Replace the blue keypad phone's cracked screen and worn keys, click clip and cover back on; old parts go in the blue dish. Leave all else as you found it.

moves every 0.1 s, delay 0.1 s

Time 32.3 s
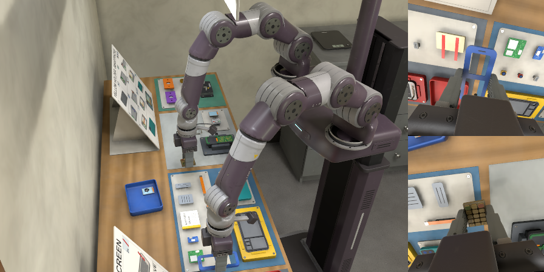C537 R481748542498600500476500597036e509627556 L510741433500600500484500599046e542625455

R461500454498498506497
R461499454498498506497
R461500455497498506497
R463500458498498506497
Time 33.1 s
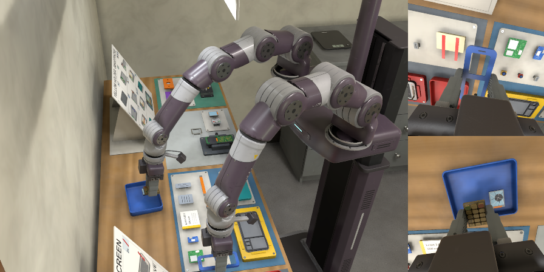C537 R453749508486599495471500596036e507648542 L510741433500600500484500599046e542625455

R498501500499500501497
R500500502500500501497
R501499502500500501497
R501499501500500500497
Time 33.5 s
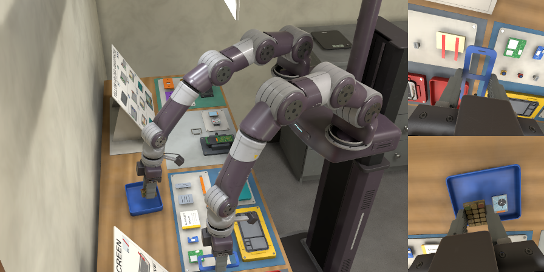C537 R452750507485599495471500596036e507651541 L510741433500600500484500599046e542625455

R501499501499500500497
R501499501500500500497
R501499501500500500497
R500499501500500500497
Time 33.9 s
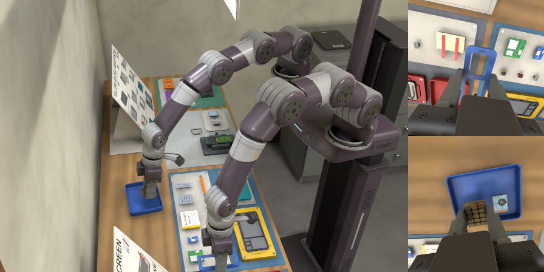C537 R452750507485599495471500596036e508651541 L510741433500600500484500599046e542625455

R500499502500500500497
R501499502500500500497
R501499501500500500497
R501499501500501500497
R501499501499501500497
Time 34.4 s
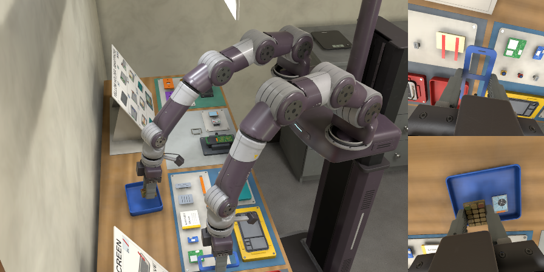C537 R452750507485599495471500596036e507652541 L510741433500600500484500599046e542625455

R501499501499501500500
hold
R501498501500500500497
R501498501500500500497
